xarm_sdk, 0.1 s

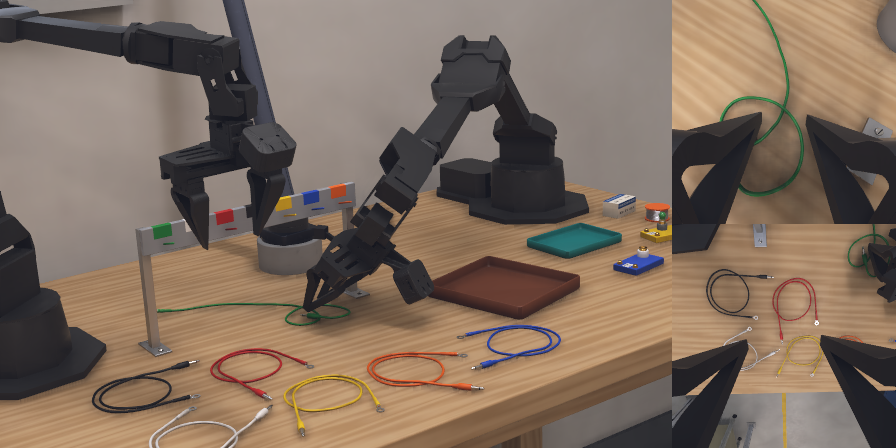R 310 -291 1035, -6 2 -100, 4 100 1, 66. L 189 -88 865, -54 -27 -80, -43 90 -1, 40. Camera 1346 -925 1400, -76 58 -29, 62 79 -6
right.set_servo_cartesian([309.8, -291.3, 1035.2, 179.2, -3.3, 177.6])
right.set_gripper_position(850)
left.set_servo_cartesian([188.8, -88.4, 864.6, -179.0, -37.2, -155.0])
left.set_gripper_position(519)

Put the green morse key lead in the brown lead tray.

right.set_servo_cartesian([309.9, -291.2, 1035.3, 179.2, -3.2, 177.7])
left.set_servo_cartesian([189.7, -90.9, 864.7, -177.7, -37.2, -156.0])
